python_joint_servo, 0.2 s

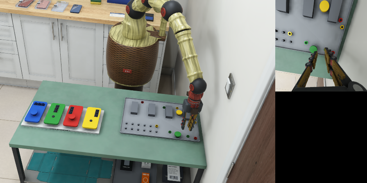R joints -34 51 24 57 -1 48 16, 649 413 85, 1 -1 -100, -31 95 -1, 27. Torso joints 300. Base. Camera 1852 208 1220, -78 -6 -62, -14 99 9
arm.servo_j([-0.590, 0.885, 0.421, 0.991, -0.011, 0.838, 0.287])
arm.gripper.move(0.027)
torso.move(0.300)
base.move(0.000, 0.000, 0.000)

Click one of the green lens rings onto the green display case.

arm.servo_j([-0.613, 0.958, 0.409, 0.935, -0.004, 0.827, 0.309])
